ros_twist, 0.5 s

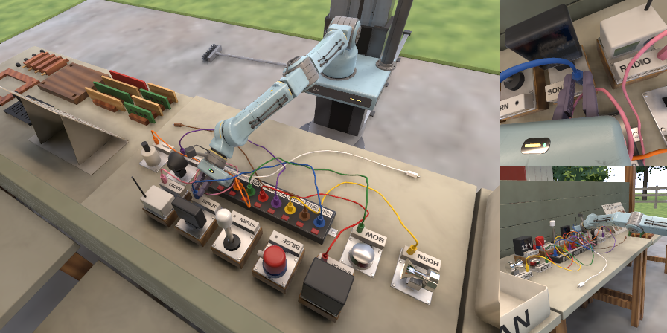R 950 -111 99, 87 -14 -46, -16 -99 0, 13. Camera 1246 317 768, -51 -38 -77, -51 86 -9

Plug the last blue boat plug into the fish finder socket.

twist: {linear: {x: 0.000, y: 0.000, z: -0.009}, angular: {x: 0.00, y: 0.01, z: 0.00}}
gripper: {position: 0.000}
